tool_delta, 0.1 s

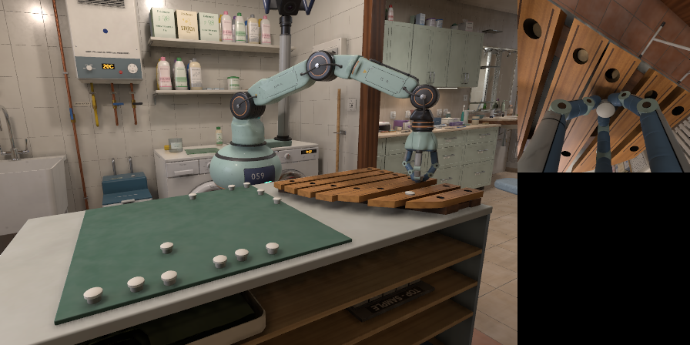R 505 235 922, 0 100 -1, 43 -1 -90, 13, tips 0 -13 145, 15 7 144, -13 8 144. Base. Camera 294, -1 21 98, 100 3 0

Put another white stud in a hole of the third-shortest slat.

R500500506501500500487t501508496i487494494m510495495 B500500500
